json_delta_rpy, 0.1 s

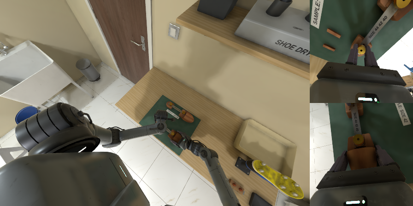R 388 11 29, -10 66 -74, 99 16 0, 81. L 360 172 58, 0 0 -100, -82 -57 0, 23. Base. Camera 198 46 903, 26 32 -91, 77 -64 0

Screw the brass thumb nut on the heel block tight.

{"right": {"grip": 0.76}, "left": {"position": {"x": -0.3, "y": -0.3, "z": -0.1}, "rotation": {"roll": 0.0, "pitch": 0.0, "yaw": -6.0}, "grip": 0.18}}
